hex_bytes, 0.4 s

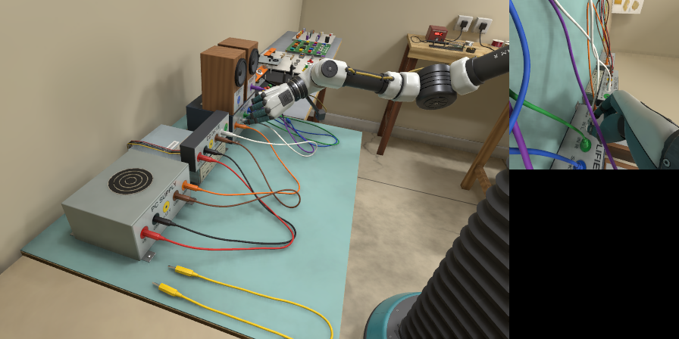R 11 408 803, -80 56 23, -32 -8 -94, 0, tips 12 39 124, 16 58 126, 7 45 63, -10 43 56, -22 41 51. Base. Camera 464, 4 59 81, 100 -6 0

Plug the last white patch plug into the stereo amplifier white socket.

801801806800800800FFF800800800800800800800800800800800800800800800800800800
